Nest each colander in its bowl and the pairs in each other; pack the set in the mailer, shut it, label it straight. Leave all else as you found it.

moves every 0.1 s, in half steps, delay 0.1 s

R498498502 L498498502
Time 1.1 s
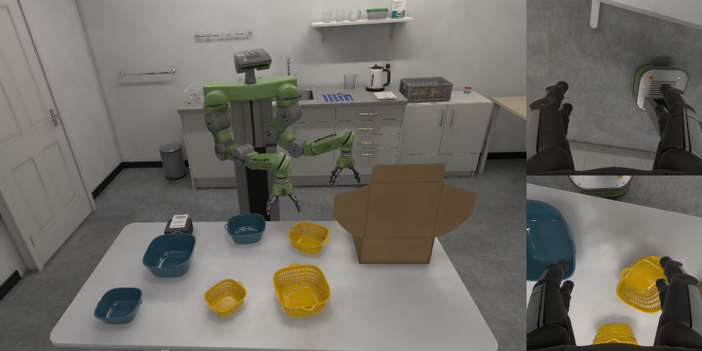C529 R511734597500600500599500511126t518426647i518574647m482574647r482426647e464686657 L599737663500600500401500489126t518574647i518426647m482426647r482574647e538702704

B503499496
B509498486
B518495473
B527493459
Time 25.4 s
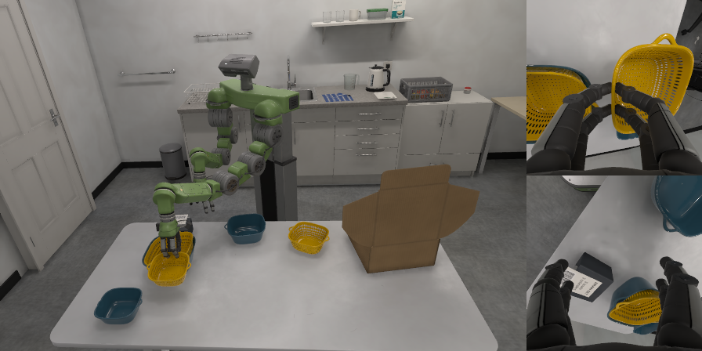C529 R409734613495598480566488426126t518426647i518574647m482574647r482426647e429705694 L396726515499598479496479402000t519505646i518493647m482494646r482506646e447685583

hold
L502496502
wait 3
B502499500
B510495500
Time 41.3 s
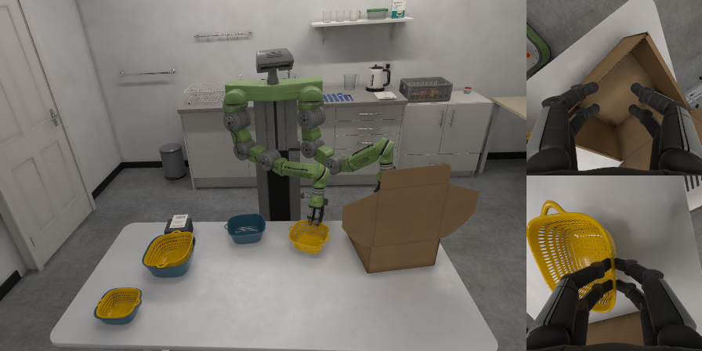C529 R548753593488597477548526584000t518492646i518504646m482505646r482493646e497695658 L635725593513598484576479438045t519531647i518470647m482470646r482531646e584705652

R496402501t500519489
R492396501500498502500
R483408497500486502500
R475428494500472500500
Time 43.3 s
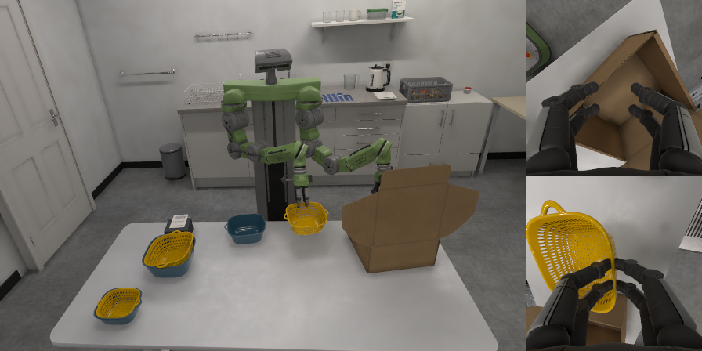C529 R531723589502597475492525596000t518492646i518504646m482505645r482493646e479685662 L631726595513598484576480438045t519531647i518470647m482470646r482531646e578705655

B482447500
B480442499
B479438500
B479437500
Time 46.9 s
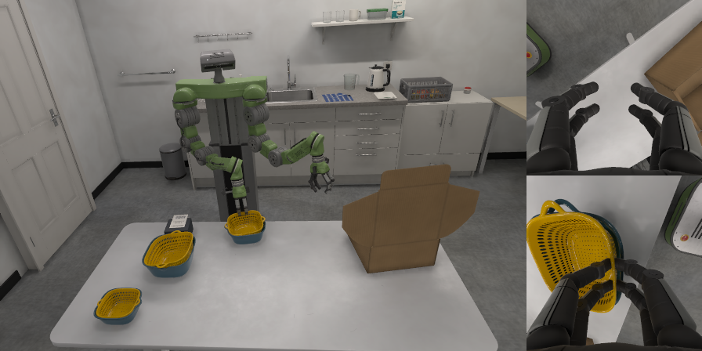C529 R459751618509597476489525596000t518492646i518504646m482505646r482493646e407702694 L562725624513598484576479438045t519531647i518470647m482470646r482531646e510705683

Rt500518490i500475485m500476486r500527484
R498496500t500508496i500488494m500489495r500513494
Rt500499500i500500501m500500501r500500501
R500496500t500499500i500501500m500501500r500499500
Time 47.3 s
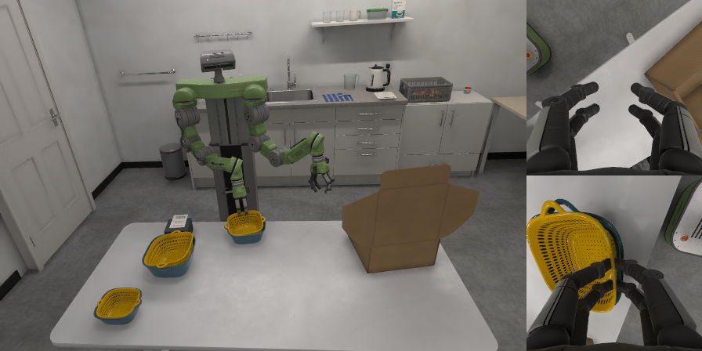C529 R459751618509597476489525596000t518491646i518505646m482506646r482493646e407701694 L562725624513598484576479438045t519531647i518470647m482470646r482531646e510705683

R500498500t500499500i500502500m500501500r500499500
R500498500t500499499i500502499m500501499r500499499
R500496502t500497499i500504499m500503499r500497499
R501494506498500502500t500490500i500514500m500512500r500490500
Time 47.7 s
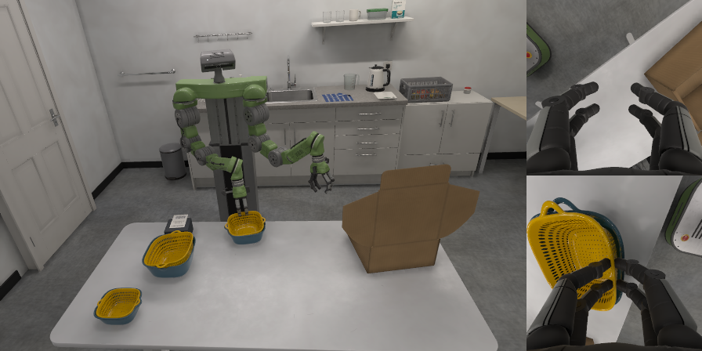C529 R459751618509597476489525596001t518489646i518507646m482508646r482491647e407701694 L562725624513598484576479438045t519531647i518470647m482470646r482531646e510705683

R502496510498502502500t500485500i500518500m500517500r500485500
R504496512500504502500t500486501i500518501m500517501r500484501
R504496512501502504500r500489500
R504496510499502504500
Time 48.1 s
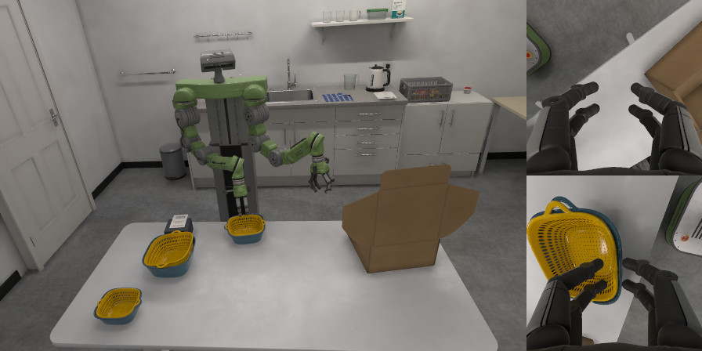C529 R460750619507597475490526596034t518474646i518524646m482524647r482476647e408701694 L562725624513598484576479438045t519531647i518470647m482470646r482531646e510705683

R504496510498502502500m500502500
R504496510500502502500
R504496510501502504500r500499500
R503496508
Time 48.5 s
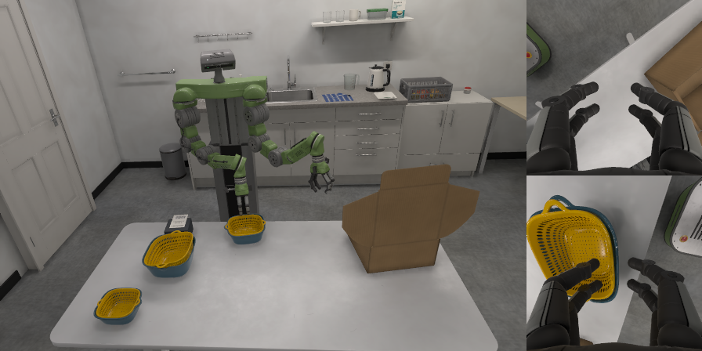C529 R461749621504597475491526596039t518472647i518528647m482528647r482473646e408701695 L562725624513598484576479438045t519531647i518470647m482470646r482531646e510705683

R501496506498502502500
hold
hold
hold
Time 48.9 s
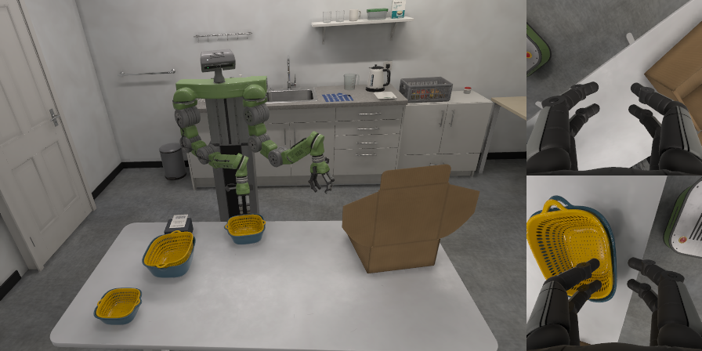C529 R462749622502597474491526596040t518472647i518528647m482528647r482472646e409700695 L562725624513598484576479438045t519531647i518470647m482470646r482531646e510705683

R494512499500498498500t500505500i500495500m500495500r500505500
R491526495500496498500
R493534493t500505500i500495500m500495500
R497530492t500505500i500495500m500495500r500505500
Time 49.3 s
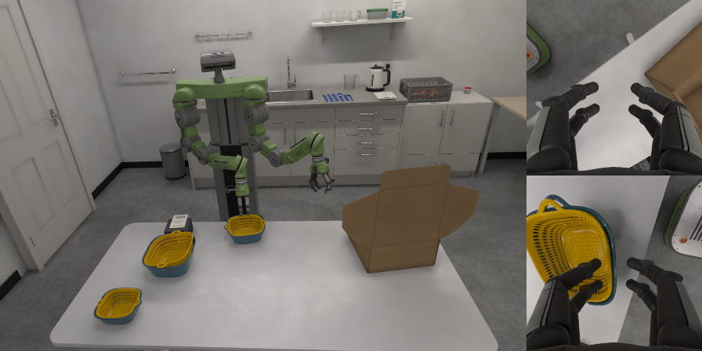C529 R461752621503597474490526596033t518476647i518525647m482525647r482475647e409701695 L562725624513598484576479438045t519531647i518470647m482470646r482531646e510705683

R497518496500500500500t500505500i500495500m500495500r500505500
Rt500505500i500495500m500495500r500505500
Rt500505500i500495500m500495500r500505500
Rt500505500i500495500m500495500r500505500
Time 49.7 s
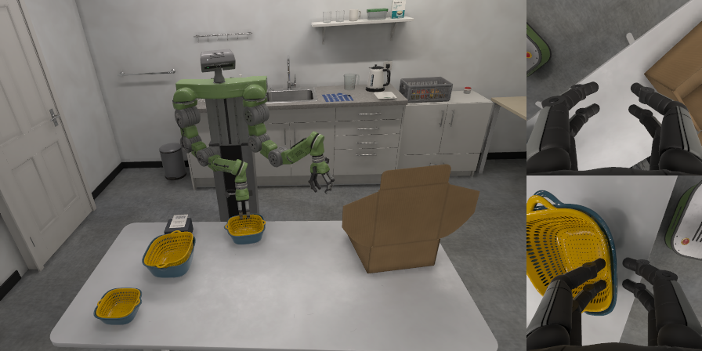C529 R461756620503597474490526596022t518481647i518519647m482519647r482480646e409703694 L562725623513598484576479438045t519531647i518470647m482470646r482531646e510705683

Rt500505500i500495500m500495500r500505500
R498500502t500500499i500495500m500495500r500505500
Rt500498500i500495500m500495500r500505500
Rt500498500i500495500m500495500r500505500
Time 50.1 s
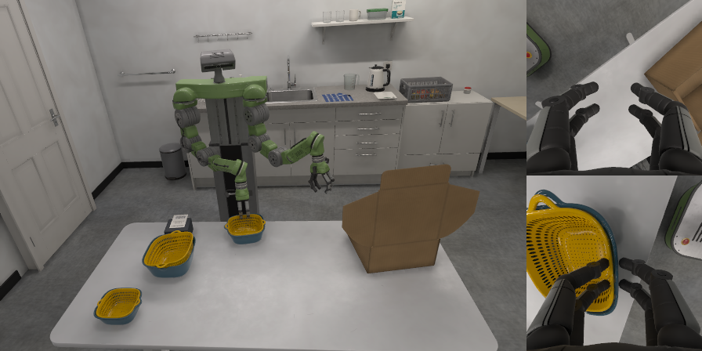C529 R461756620503597474490526596012t518486647i518514647m482514647r482486647e409703695 L562725624513598484576479438045t519531647i518470647m482470646r482531646e510705683

Ri500495500m500495500r500502500
Ri500494500m500494500r500499500
Rt500501500i500498499m500498499r500502499
Rt500507497i500490495m500490495r500512495
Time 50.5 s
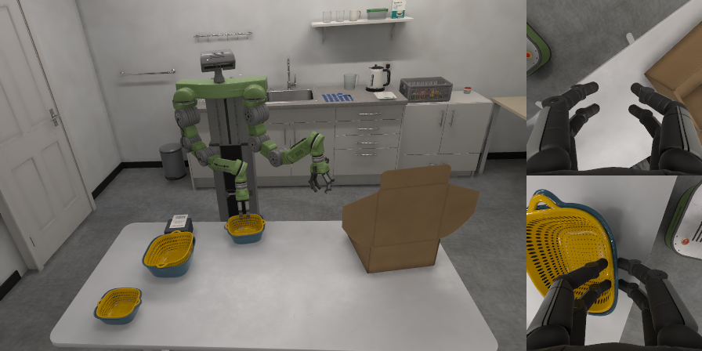C529 R461756620503597474490526596009t518484647i518509647m482510647r482487647e409703695 L562725624513598484576479438045t519531647i518470647m482470646r482531646e510705683

R498494502t500516493i500479488m500479488r500525488 L501498504
R498478502t500523489i500469480m500468480r500535480 L509498519500496500500
R498458502t500522489i500469480m500468479r500535479 L522498537500490500500
R498436502m500468479e503490495 L536498559500484500500e503488530
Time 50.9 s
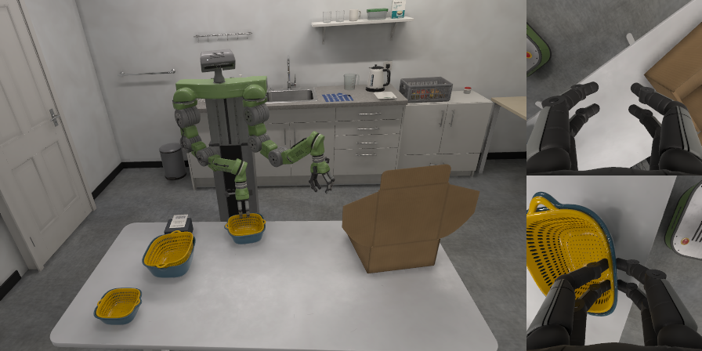C529 R461755620503597474490526596002t518488645i518506645m482507646r482490646e409702695 L563725625513598484576479439045t519531647i518470647m482470646r482531646e511705684

R498418502e505498493 L548496573500478500500e502480538
R502404502m500469480e507500491 L553496581500476500500e504480538
R509398503500502502500i500471481e514498486 L556500584500476500500e506482536
R525408506500510502500 L556500584502476498500
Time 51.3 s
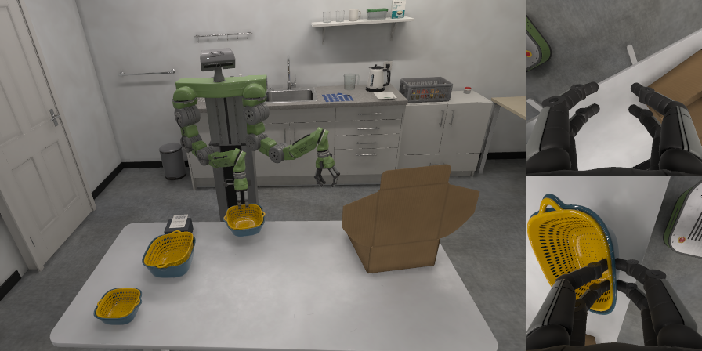C529 R461739620504596474490526596002t518488645i518506645m482507645r482489646e410701693 L573725639515598486585480451045t519531647i518470647m482470646r482531646e511701691

R542426510500520502500 L558498586502476498500
R553450514500534502500 L558498586500476500500
R559470517498548500500 L556498584500474500500
R568484520496554501500 L553498579502476500500
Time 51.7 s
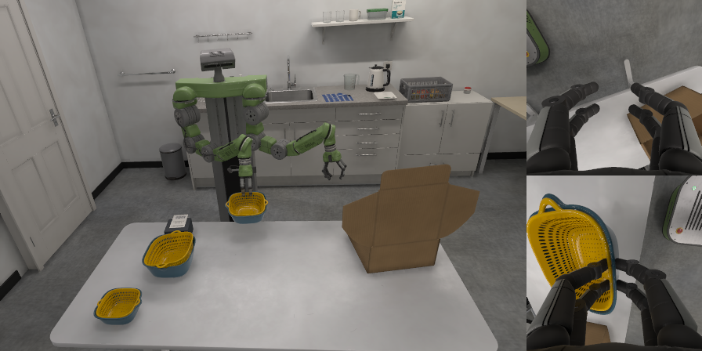C529 R470723622497597474509526596002t518488645i518506645m482507645r482489646e422692688 L587725660518598489593480469045t519531647i518470647m482470646r482531646e516699699

R574492521496556501500 L546498572502480498500
R578496520496554501500 L535498557502484498500
R578496520498554498500 L524496539500488500500
R574496521498552498500 L511498520500494500500
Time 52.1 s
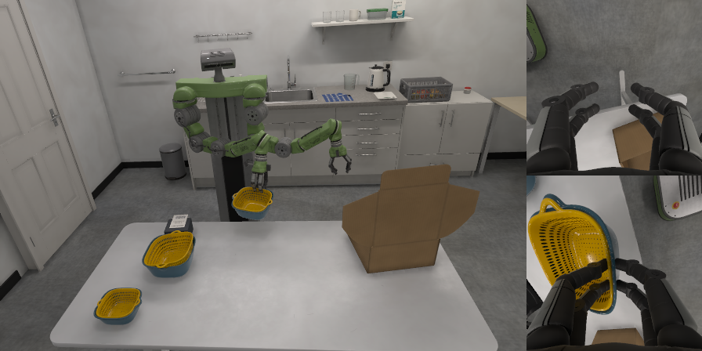C529 R484721626487596475542528587002t518488645i518506645m482507645r482489646e434686686 L596725672519598492596479481045t519531647i518470647m482470646r482531646e519699702

R566496518496546499500i500471482r500535478 L501498508
R551496514496536499500
R534496511498524498500
R515498508500512498500
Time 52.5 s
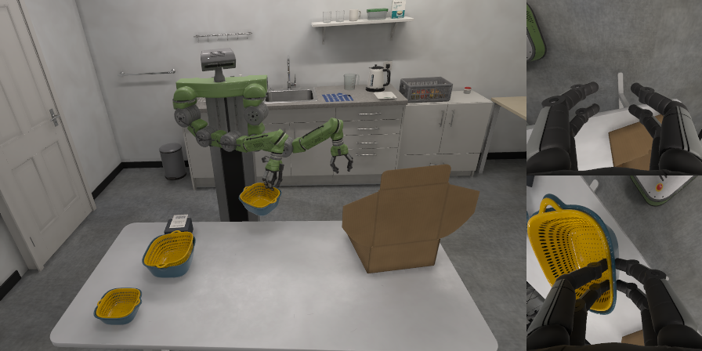C529 R499721629479596480568529567002t518488645i518506645m482507645r482489646e448676683 L598725675519598493597480484045t519531647i518470647m482470646r482531646e520699702

Re504450499
Re500456502
Re500454502
Re500454500
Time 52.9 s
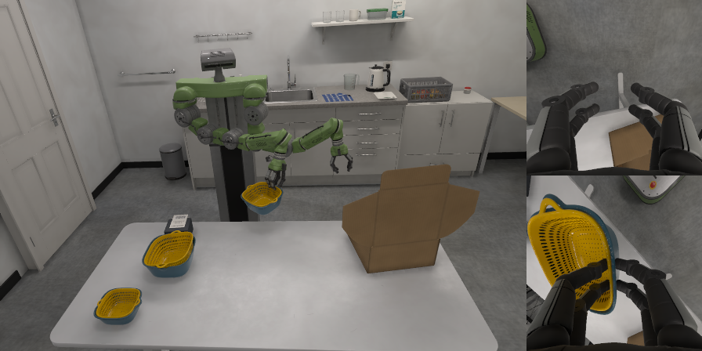C529 R501721630478596481572529563002t518488645i518506645m482507645r482489646e450674683 L597725675520598493596479484045t519531647i518470647m482470646r482531646e520699702

Re500454500
hold
hold
R494496503
Re500454502
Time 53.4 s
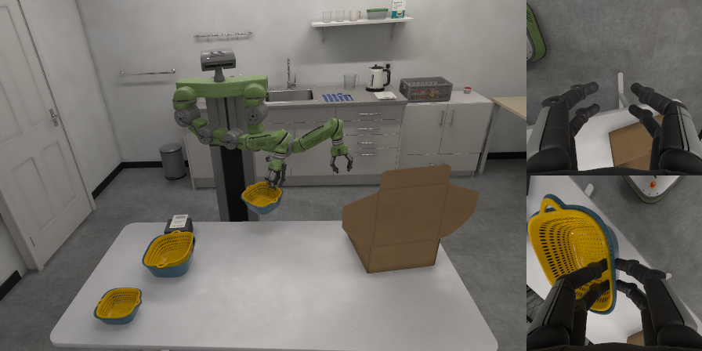C529 R501721630479596481572529563002t518488645i518506645m482507645r482489646e450674683 L598725675519598493597480484045t519531647i518470647m482470646r482531646e520699702

R496498503498500502500
Ri500472483m500470481r500535477e499454504
hold
hold
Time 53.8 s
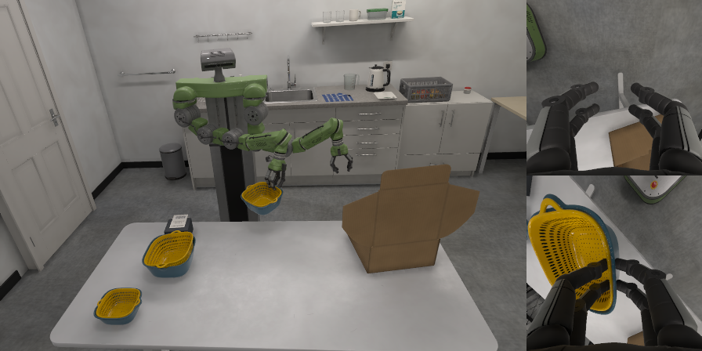C529 R501721630478596481572529563002t518488645i518506645m482507645r482489646e450673683 L598725675519598493597480484045t519531647i518470647m482470646r482531646e520699702

hold
B501500498
B503501495
B505502492
B506503489
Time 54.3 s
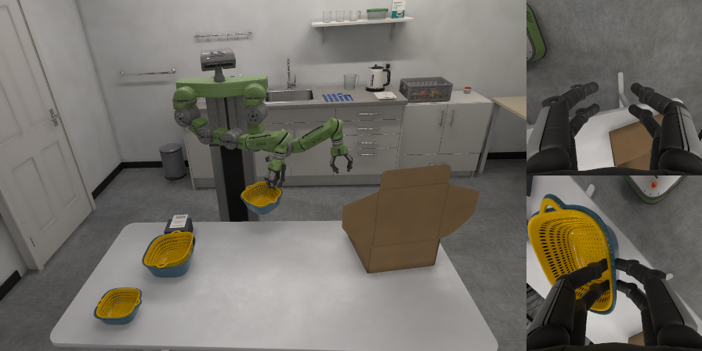C529 R500721629478596481572530563002t518488645i518506645m482507645r482489646e449673682 L597725673519598492596480483045t519531647i518470647m482470646r482531646e520699701

B507503487
B508503486
B509504485
B510504484
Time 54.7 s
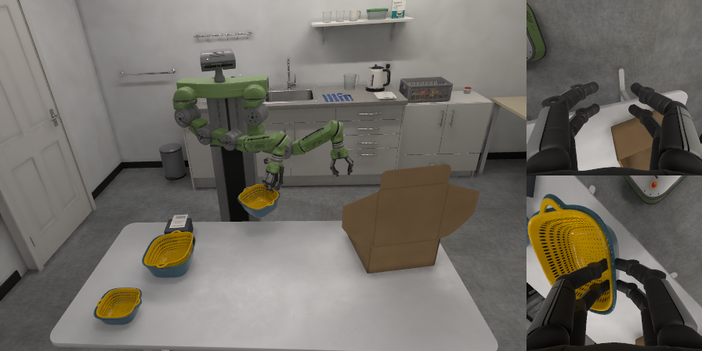C529 R497721623477596482574529560002t518488645i518506645m482507645r482489646e448673678 L596725664519598492596480479045t519531647i518470647m482470646r482531646e520699695

B510504484
L498498502 B509503484
Rr500536476 B509503484
B508503485
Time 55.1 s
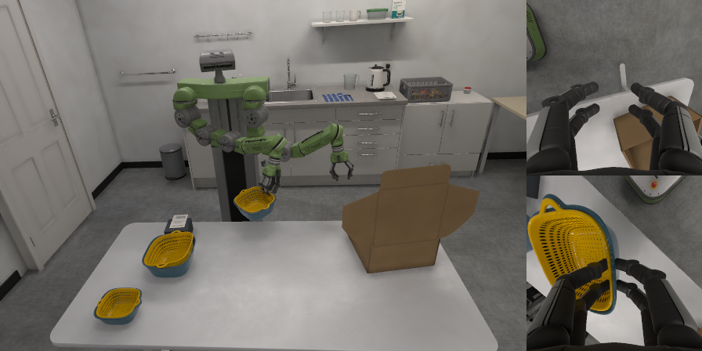C529 R493721616476596483577529556002t518488645i518506645m482507645r482489646e447673673 L593725652519598491595480475045t519531647i518470647m482470646r482531646e519699687

B507504487
B506503489
B506502491
B504501494
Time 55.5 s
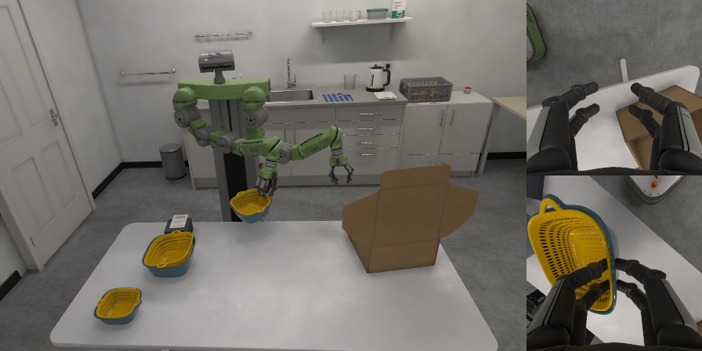C529 R489721611476596484579529553002t518488645i518506645m482507645r482489646e445673670 L590725642518598490593480471045t519531647i518470647m482470646r482531646e517699680

B502501496
B502501497
B505502491
B512505479
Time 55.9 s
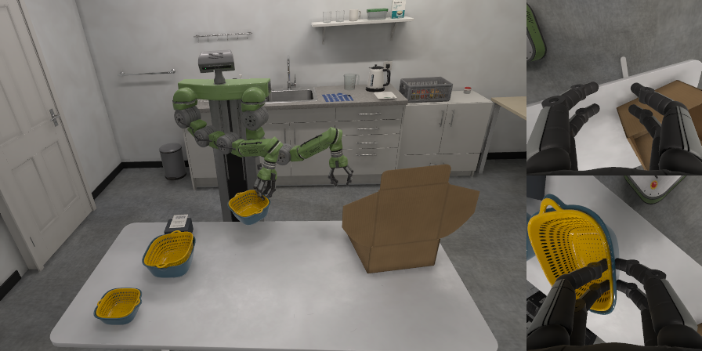C529 R487721608475596484580529552002t518488645i518506645m482507645r482489646e444673667 L589725639518598490593479470045t519531647i518470647m482470646r482531646e517699676

B520508465
B528511453
B535512443
Rt501521488i500473484m500470482r500536475 B540514434
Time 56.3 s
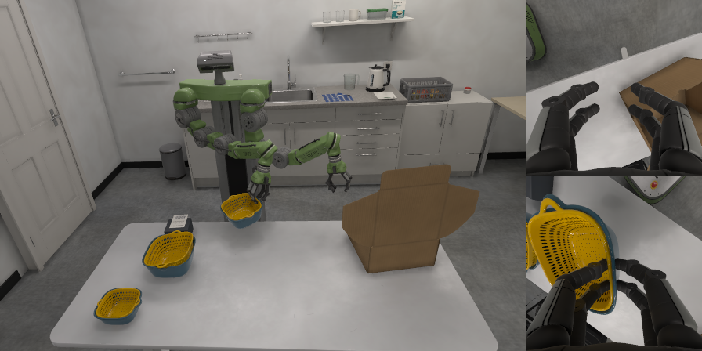C529 R477721597474595486585530544002t518488645i518506645m482507645r482489646e440673660 L582725618517598488590480461045t519531647i518470647m482470646r482531646e513699662

B542514429
B544515425
B544515425
B543515426
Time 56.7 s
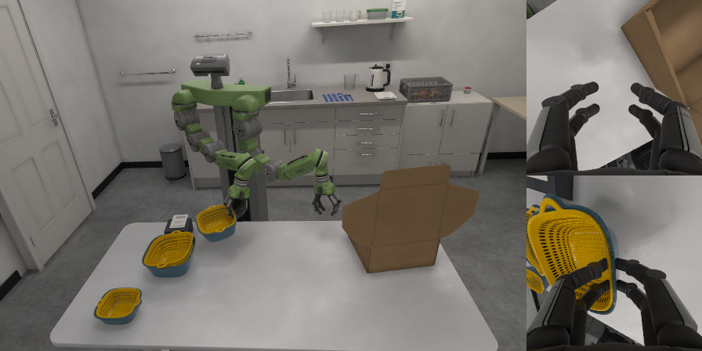C529 R450721571472596492592529525002t519488645i518506645m482507645r482490646e426673641 L556725570514598485580480443045t519531647i518470647m482470646r482531646e499699629

B541514431
B537513437
B531511447
B525509457
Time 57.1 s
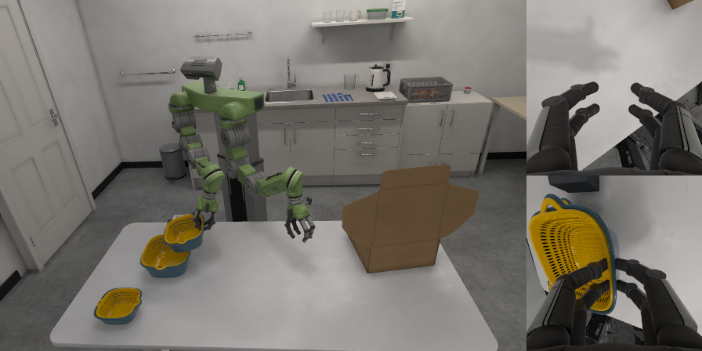C529 R418721553471596499595529506002t519488645i518506645m482507645r482490646e410673627 L522725529511598483566480428045t519531647i518470647m482470646r482531646e478699599

B518506469
B510504483
hold
hold
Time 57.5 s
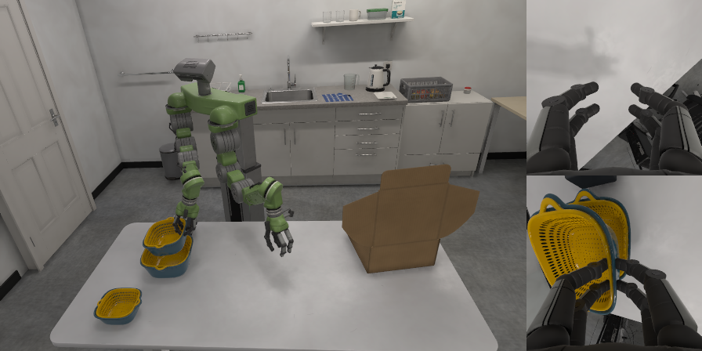C529 R401721547471596501596529496002t519488645i518506645m482507645r482490646e401674621 L502725513509598482559480422045t519531647i518470647m482470646r482531646e466699587

hold
hold
hold
hold
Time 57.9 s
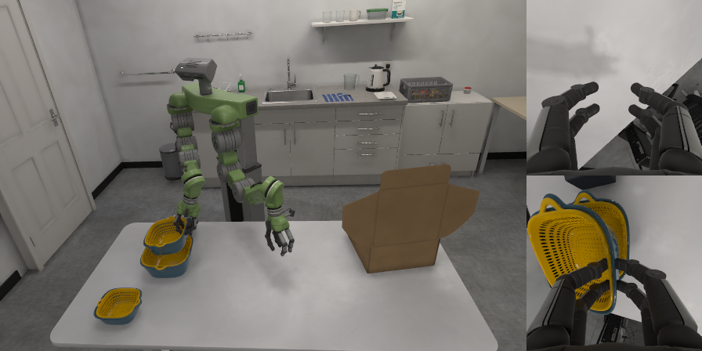C529 R403721548470596501595530496002t519488645i518506645m482507645r482490646e402673621 L504725514509598481559480422045t519531647i518470647m482470646r482531646e466699587

hold
hold
hold
R501496506
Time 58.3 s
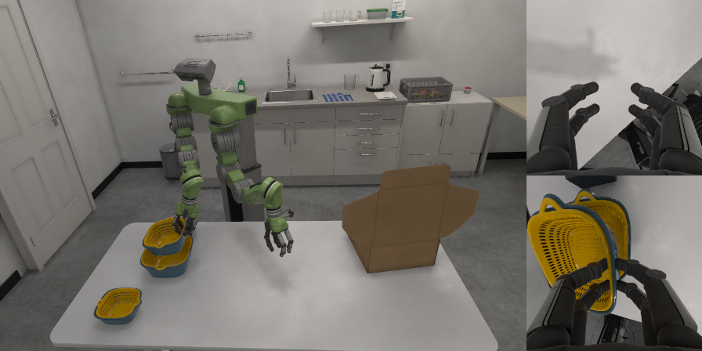C529 R402721547471596501596529496002t519488645i518506645m482507645r482490646e401673621 L503725514509598481559480422045t519531647i518470647m482470646r482531646e466699587

hold
hold
hold
hold
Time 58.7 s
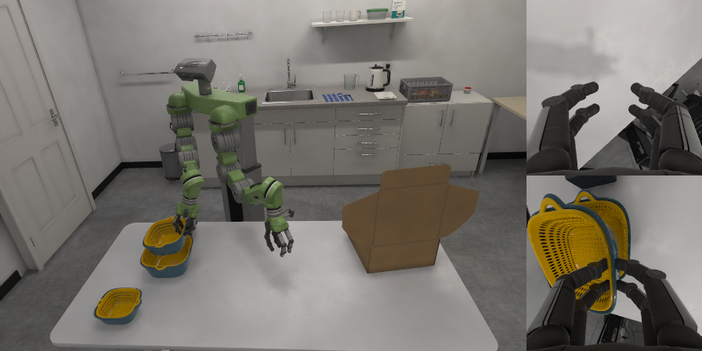C529 R402721548471596501596529496002t519488645i518506645m482507645r482490646e401673621 L503725514509598481559480422045t519531647i518470647m482470646r482531646e466699587

R493514509498500502500
R488534512499502506500
R482556515499502508500
R482564515499502506500
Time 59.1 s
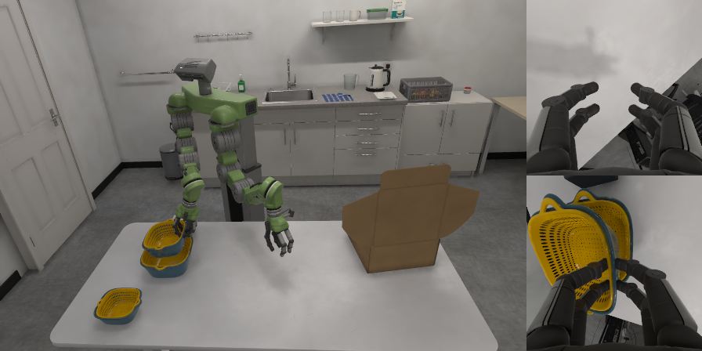C529 R400726549468595501595532495002t519488645i518506645m482507645r482490646e401677622 L503725514509598481559480422045t519531647i518470647m482470646r482531646e466699587

R488564512
R495552507498500502500
R499538504
R501528504
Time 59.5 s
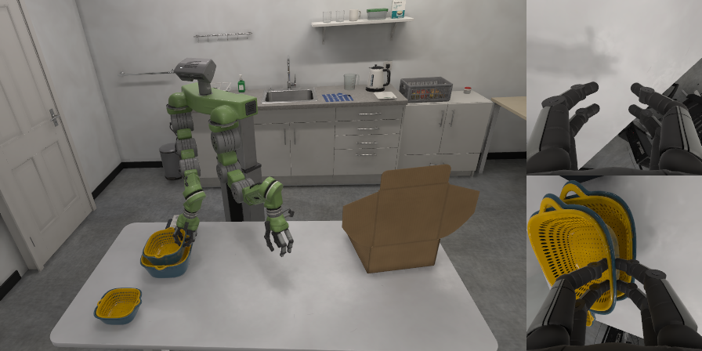C529 R398739550466594501594534495002t519488645i518506645m482507645r482490646e400685624 L503725514509598481559480422045t519531647i518470647m482470646r482531646e466699587

R501522504t500521488m500471482r500537474
R501518504
R501508504
R501502504
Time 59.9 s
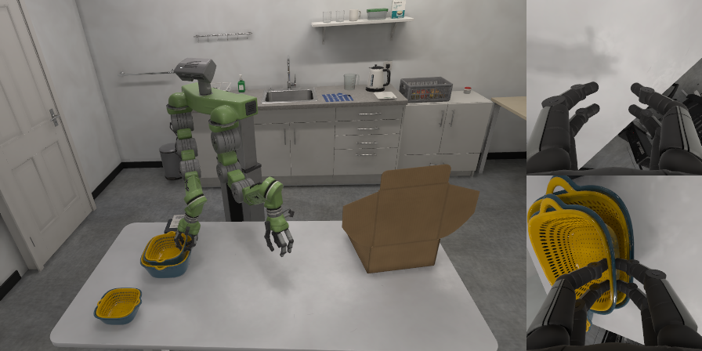C529 R398745550466594501594534495002t518488645i518506645m482507645r482490646e400688625 L503725514509598481559480422045t519531647i518470647m482470646r482531646e466699587

hold
hold
Ri500474485m500471483
hold
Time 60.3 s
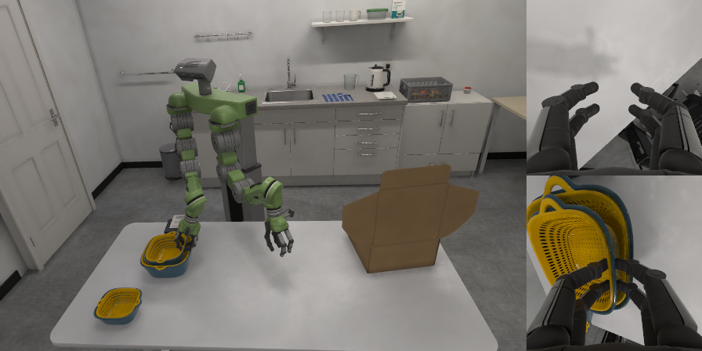C529 R398745550466594501594534495002t518488645i518506645m482507645r482490646e400688625 L503725514509598481559480422045t519531647i518470647m482470646r482531646e466699587

R499496504t500511495i500486494m500484493r500521489 L511498506500496500500t500503500i500496500m500496500r500503500
Rt500499500i500499500m500499500r500501500 L531498515502486502500
R499496504i500501500m500501500r500499500 L519500519503472504500i500497500
R499496504t500499500i500501500m500501500r500499500 L477502518505454507500
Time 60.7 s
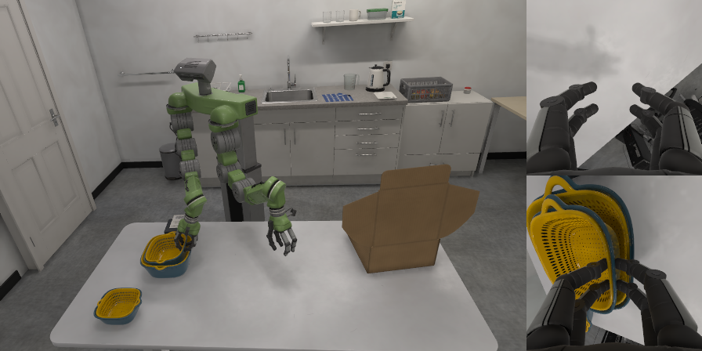C529 R398745550466594501594534495005t518486646i518507646m482508646r482488647e400688625 L507725516510598483565481426050t519533647i518467647m482467646r482533646e467698587

R497496505t500499499i500502499m500502499r500500499 L431504511506446509500
Rt500498499i500502499m500502499r500499499 L403506503504448510500
R497494505t500491500i500514500m500513500r500491499 L392506499504452510500
R497486505t500485501i500522500m500521500r500484499 L390506497504456510500
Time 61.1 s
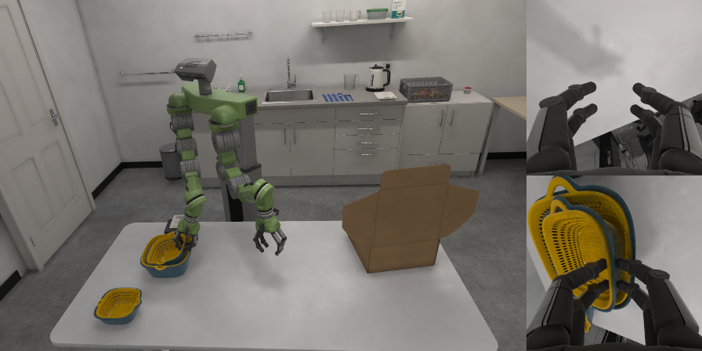C529 R398744550466594501594534495013t518483645i518511645m482512645r482485646e400688625 L489727517508599490590488459051t519534647i518466646m482466646r482534646e459694590

R501478504t500485501i500522501m500521501r500484500 L392506495502458510500e466494501
R502468502t500491501i500513501m500513501 L394506497502458510500e469504495
R499458506t500497501i500505501m500505501e501488496 L392506497502458510500e471500495
R493446517500500498500 L390506495502458510500
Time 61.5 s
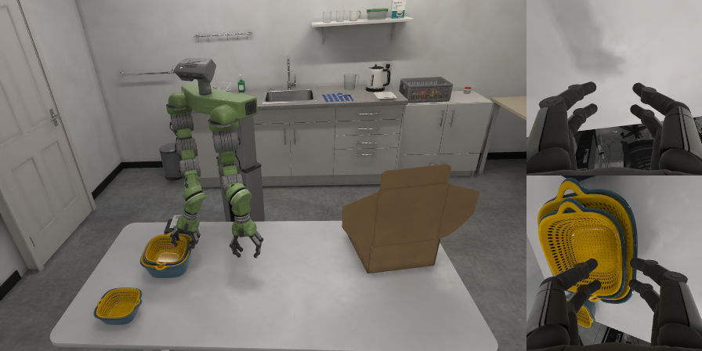C529 R398739550466594501594534495046t518469646i518531646m482531647r482470646e400686625 L468728515505600493599494485051t519534647i518466646m482466646r482534646e454694591

R475454536497500494500 L392506497502458510500
R453474562492500489500 L392504499502458510500
R436494581490498487500 L391504499504458510500e471506484
R431500588492498485500 L390504497502458510500
